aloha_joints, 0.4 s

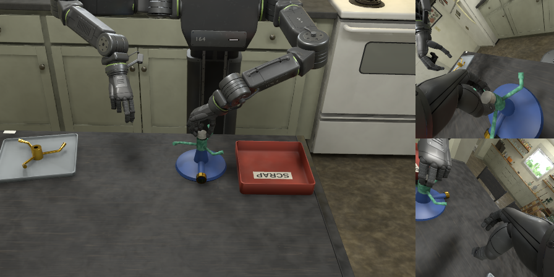R joints 114 76 -122 122 -112 47 -143, 483 -280 938, 0 0 -100, 95 31 0, 46, tips 13 10 104, 20 68 105, 5 69 105, -8 34 55, -17 33 50. L joints 85 16 -98 77 119 -58 -62, 485 -59 877, 0 1 -100, 37 93 1, 24, tips 13 -21 105, 20 -57 105, 5 -57 105, -9 -34 56, -18 -33 50. Torso joints 683. Base. Camera 1593 -93 1608, -83 4 -56, 2 100 4
[1.478, 0.275, -1.717, 1.351, 2.083, -1.014, -1.074, 0.30, 0.013, -0.021, 0.105, 0.020, -0.057, 0.105, 0.005, -0.057, 0.105, -0.009, -0.034, 0.056, -0.018, -0.033, 0.050, 1.991, 1.322, -2.134, 2.131, -1.950, 0.828, -2.497, 0.57, 0.013, 0.010, 0.104, 0.020, 0.068, 0.105, 0.005, 0.069, 0.105, -0.008, 0.034, 0.055, -0.017, 0.033, 0.050, 0.683, 0.000, 0.000, 0.000]

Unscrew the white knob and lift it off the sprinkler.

[1.569, 0.342, -1.840, 1.537, 1.947, -0.740, -0.626, 0.08, 0.014, -0.036, 0.100, 0.019, -0.051, 0.104, 0.005, -0.051, 0.103, -0.009, -0.034, 0.053, -0.017, -0.033, 0.047, 1.995, 1.324, -2.132, 2.133, -1.945, 0.832, -2.500, 0.57, 0.013, 0.010, 0.104, 0.020, 0.067, 0.106, 0.005, 0.069, 0.105, -0.008, 0.034, 0.056, -0.017, 0.033, 0.050, 0.681, 0.000, 0.000, 0.000]
